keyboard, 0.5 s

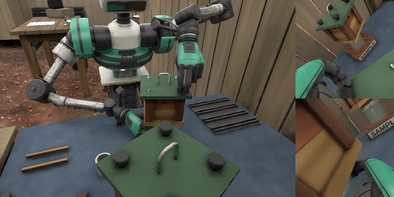R 48 454 559, 97 21 12, 13 -1 -99, 79, tips 15 -3 124, 24 91 126, 6 90 126, -10 43 56, -22 42 51. L 108 261 513, -1 100 0, 0 0 100, 31, tips 15 -24 124, 24 -69 125, 6 -70 125, -10 -41 66, -21 -40 59. Base. Camera 513, 0 51 86, 100 0 0

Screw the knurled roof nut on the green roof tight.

R> x15 L> d2 s2 q51 little 0 1 1
